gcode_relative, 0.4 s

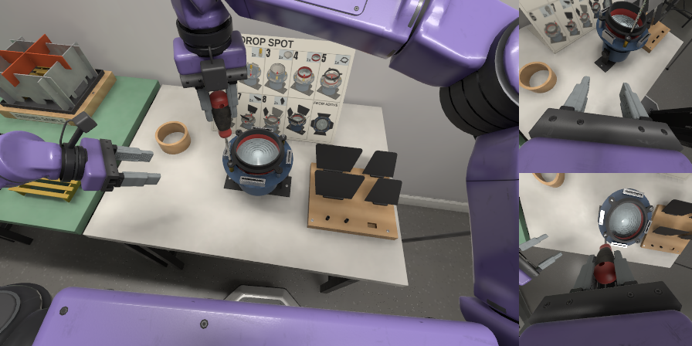R 432 99 1104, 0 0 -100, 29 -96 0, 32. L 386 269 964, 39 -66 -64, -86 -51 0, 56. Base. Head 4 59. Camera 118 5 1417, 51 4 -86, 8 -100 0

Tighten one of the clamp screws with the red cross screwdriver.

T1 G91 G1 X-0.9 Y0.7 Z-0.2 A-0.1 B0.1 C45.0 S22.4
